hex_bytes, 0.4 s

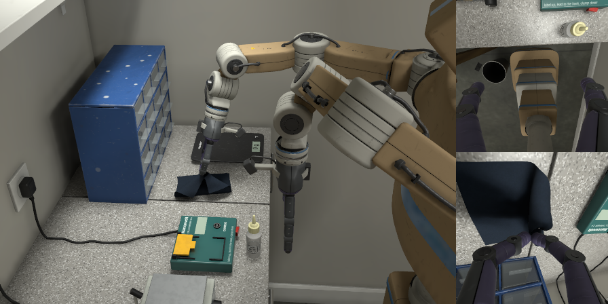R -81 759 1091, -25 93 -28, 6 -27 -96, 0, tips 0 -9 145, 0 6 145. L 107 643 748, 0 100 0, 8 0 100, 126, tips 0 75 146, 0 -74 147. Camera 836, -1 54 84, 100 2 0

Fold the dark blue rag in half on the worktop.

8017B68067CB7EC808FFF8008008008008008008007FF800800800800000800800800800800800
